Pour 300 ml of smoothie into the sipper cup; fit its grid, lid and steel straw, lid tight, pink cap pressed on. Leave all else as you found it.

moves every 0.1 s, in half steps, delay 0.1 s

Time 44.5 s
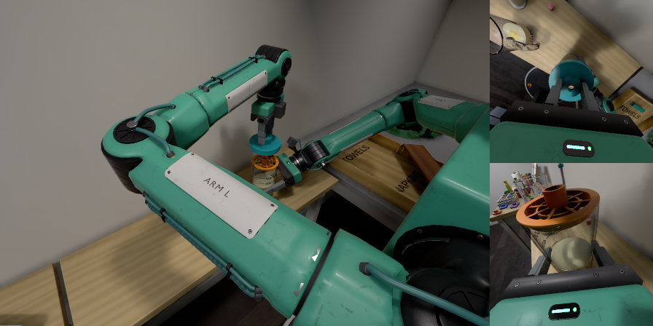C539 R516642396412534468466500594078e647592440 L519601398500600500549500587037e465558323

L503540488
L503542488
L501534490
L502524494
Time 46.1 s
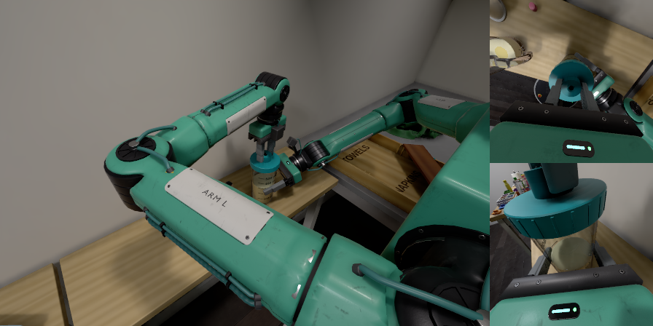C539 R516642396412535468466500594078e647592440 L520616396500600501582499557037e463566322

L498502496498604502500e500496500
L498502496498604502500
L498502496498604502500
L498502496498604502500
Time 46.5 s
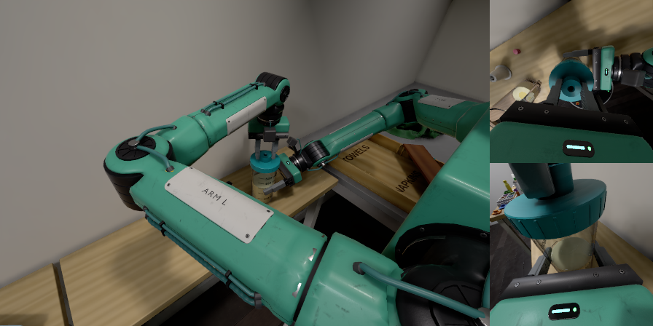C539 R516642396412534468466500594078e647592439 L520616396500600501599500484037e463566322

L496502496498604502500e502496504
L496502496498602502500
L496502496498602502500
L496502496498604502500e500494500
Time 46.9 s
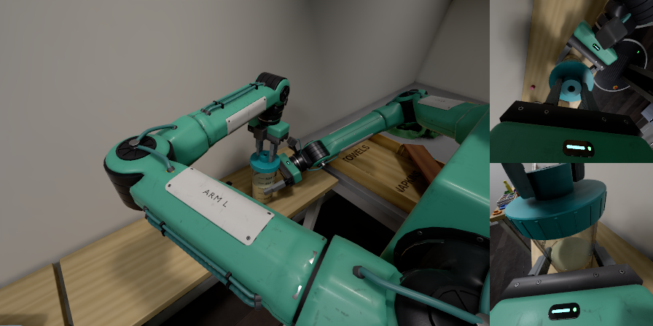C539 R516642396412534468466500594078e647592440 L520616396501600500560500420037e463566322

L496502496500604502500
L496502496500604504500
L496502496500604504500
L496502496500604502500
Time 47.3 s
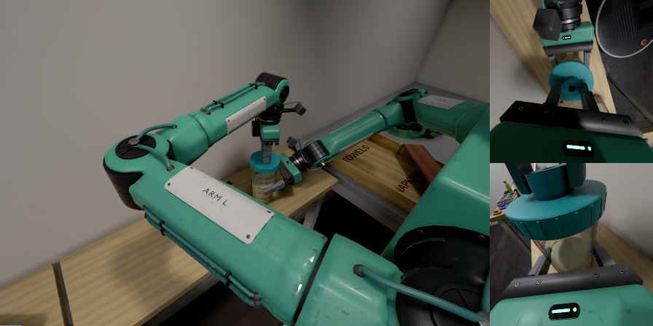C539 R516642396412534468466500594078e647592440 L520616396501600500487500401037e463565322

L496502496500604502500e500498500
L496502496500604502500
L496502498500602502500
L496502498500604502500e502494504
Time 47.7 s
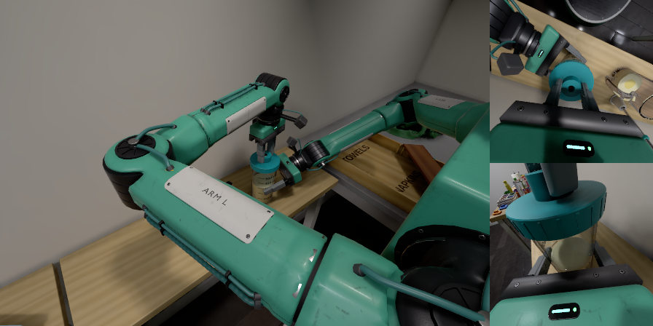C539 R516642396412534468466500594078e647592440 L520617396501600500421501439037e463565322

L496502498500604502500
L496502498500602502500
L496502498500598502500
L496502498500574502500
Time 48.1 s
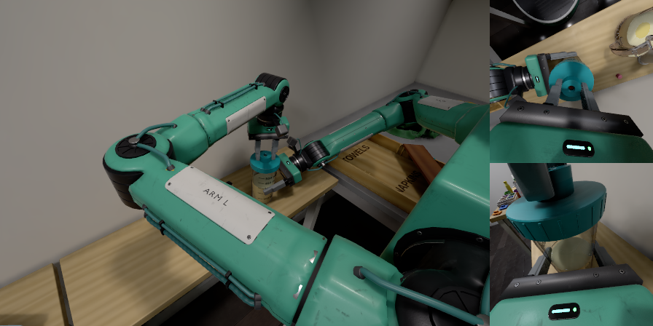C539 R516642396412534468466501594078e647592440 L520617396501600500401501511037e463565322

L498502498500546504515
L498502498500522504500
hold
hold
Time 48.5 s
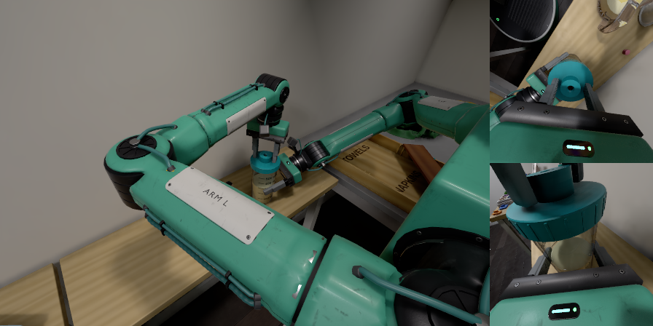C539 R516642396412534468466500594078e647592440 L520617396500600500408500540052e463565322

hold
hold
L500494496500486500500e500494500
L500490496500468500500
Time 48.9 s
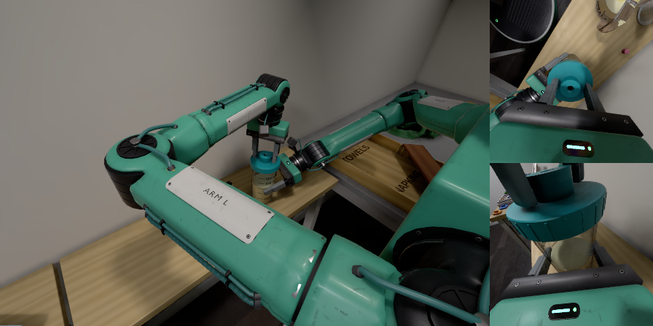C539 R516642396412534468466500594078e647592440 L520617396499600500408500539052e463565322

L500492498502438500500
L500498498502412500500
L500498498500400500500e500502500
L500498496500398500500
